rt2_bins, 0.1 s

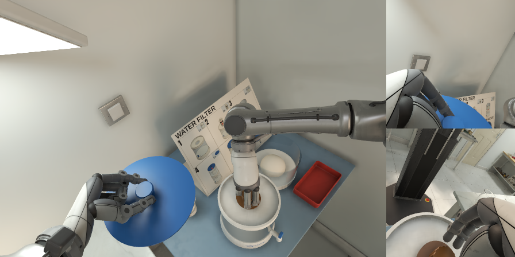R 613 -192 222, 0 0 -100, -79 62 -1, 46, tips 13 19 134, 26 81 136, 6 81 135, -11 45 64. L 638 60 492, -7 -81 -59, -100 8 0, 14, tips 15 -29 133, 16 -72 135, 7 -49 68, -11 -46 60. Base. Camera 379 54 889, 61 -28 -74, -55 -83 -14

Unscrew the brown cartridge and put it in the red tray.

0 128 128 128 127 128 88 134 128 128 128 128 128 128 128 128 128 128 128 130 128 128 128 128 128 128 254 128 128 128 128 128 128 128 128 128 128 128 128 128 128 128
